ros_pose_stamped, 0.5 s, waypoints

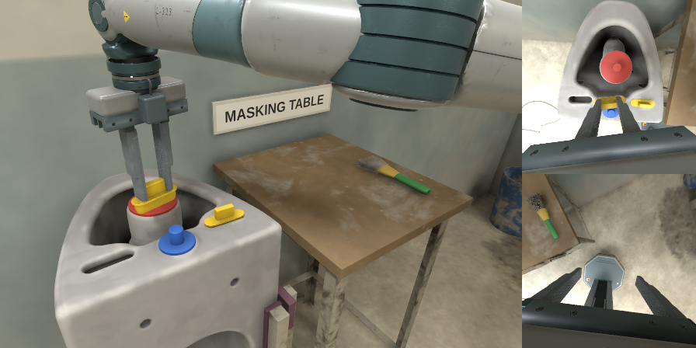R 362 -17 322, 0 0 -100, 0 -100 0, 128. L 133 921 190, 1 -1 -100, 70 -72 1, 35. Base. Camera -358 769 476, 88 -4 -47, -3 -100 2
right_pose: {position: {x: 0.3616, y: -0.0169, z: 0.3221}, orientation: {x: 1.000, y: 0.000, z: -0.001, w: 0.001}}
right_gripper: {position: 0.1280}
left_pose: {position: {x: 0.1332, y: 0.9214, z: 0.1901}, orientation: {x: 0.927, y: 0.375, z: 0.002, w: 0.006}}
left_gripper: {position: 0.0347}
base: {forward: 0.0000, left: 0.0000, turn_left: 0.000}

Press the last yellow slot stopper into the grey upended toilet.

right_pose: {position: {x: 0.3618, y: -0.0168, z: 0.3221}, orientation: {x: 1.000, y: 0.000, z: -0.001, w: 0.001}}
left_pose: {position: {x: 0.0623, y: 0.9852, z: 0.1542}, orientation: {x: 0.956, y: 0.295, z: -0.002, w: 0.001}}
left_gripper: {position: 0.0247}
base: {forward: 0.0000, left: -0.0001, turn_left: 0.000}
